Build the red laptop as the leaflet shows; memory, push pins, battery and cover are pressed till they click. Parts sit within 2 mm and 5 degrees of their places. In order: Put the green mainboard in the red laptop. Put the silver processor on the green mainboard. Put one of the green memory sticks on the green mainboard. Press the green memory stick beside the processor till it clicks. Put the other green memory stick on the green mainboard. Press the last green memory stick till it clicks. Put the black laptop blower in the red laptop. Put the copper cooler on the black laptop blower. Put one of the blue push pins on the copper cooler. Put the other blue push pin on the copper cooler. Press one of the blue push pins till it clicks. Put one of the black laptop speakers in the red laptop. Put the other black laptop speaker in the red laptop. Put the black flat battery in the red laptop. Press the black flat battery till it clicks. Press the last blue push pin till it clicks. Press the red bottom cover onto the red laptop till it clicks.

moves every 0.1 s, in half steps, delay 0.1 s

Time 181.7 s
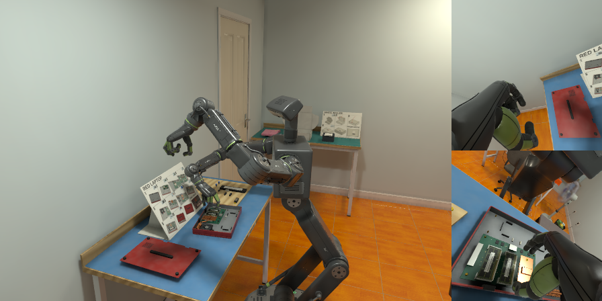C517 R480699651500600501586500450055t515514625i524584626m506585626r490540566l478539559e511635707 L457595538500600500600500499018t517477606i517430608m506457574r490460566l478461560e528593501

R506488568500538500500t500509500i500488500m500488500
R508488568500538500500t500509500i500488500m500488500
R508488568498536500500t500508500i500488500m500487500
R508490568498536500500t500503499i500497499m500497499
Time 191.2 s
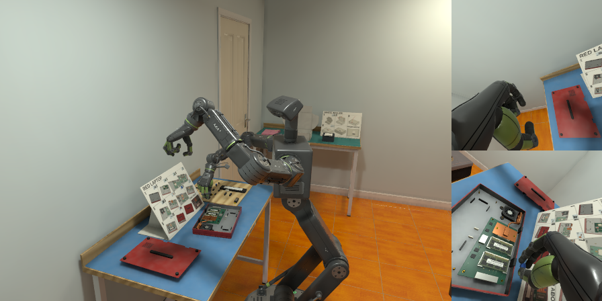C517 R474696660500600501462501408004t515536624i524556625m506554625r490542559l478540554e531630733 L457595538500600500600500499018t517477606i517430608m506457574r490460566l478461560e528593501

R490514406498478500500r499500499
R493514426500482500500
R496512448500488500500
R500506474
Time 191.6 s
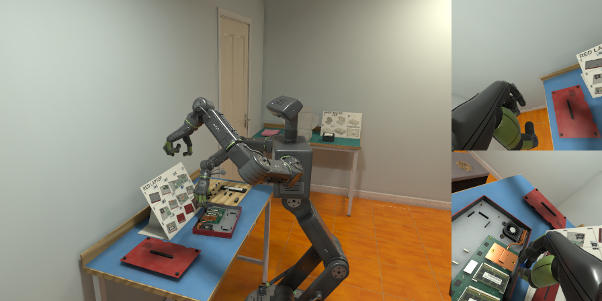C517 R472699642501600501476501403004t515536625i524556625m506554625r490542559l478540554e521634722 L457595538500600500600500499018t517477606i517430608m506457574r490460566l478461560e528593501

R501500494498498502500
R502498502t500506498m500495498l500501499
Rr500501499
Rt500507498
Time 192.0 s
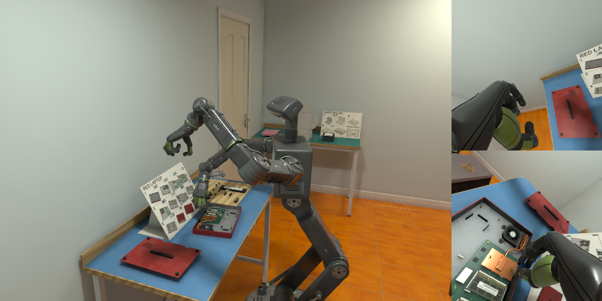C517 R471700639500600500478500402004t515536625i524556625m506554626r490542559l478541553e520634721 L457595538500600500600500499018t517477606i517430608m506457574r490460566l478461560e528593501

hold
R503498504
R503500506
hold
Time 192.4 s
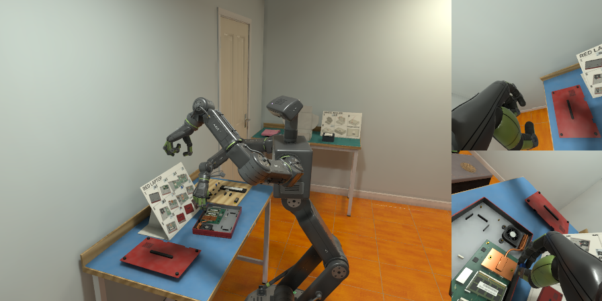C517 R471700640500600500478500403004t515536625i524556625m506554626r490543558l478541553e521635721 L457595538500600500600500499018t517477606i517430608m506457574r490460566l478461560e528593501

hold
hold
R502508502
R505518503
